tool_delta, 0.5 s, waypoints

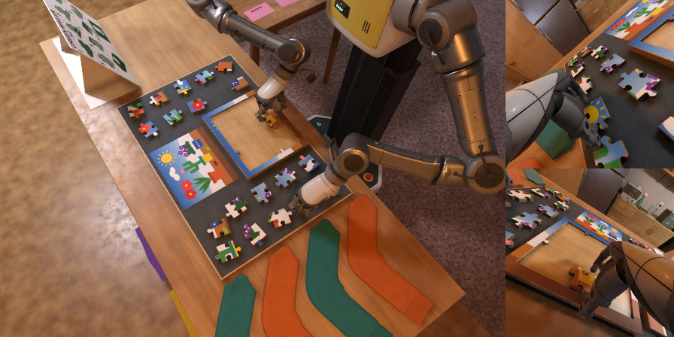R 63 1021 780, 6 99 -12, -85 -2 -53, 29, tips 14 19 123, 17 80 124, 7 48 69, -12 46 61. L 160 1036 463, -1 100 -1, 85 1 52, 27, tips 15 -20 123, 17 -79 123, 7 -47 80, -10 -43 71. Base. Camera 1896, 0 87 49, 100 0 0

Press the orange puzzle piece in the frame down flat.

R503496494500499500501t500500499i499503500m500499510r500498509 L500501498500500500484t500495499i501504499m500500495r500499495 B500500500
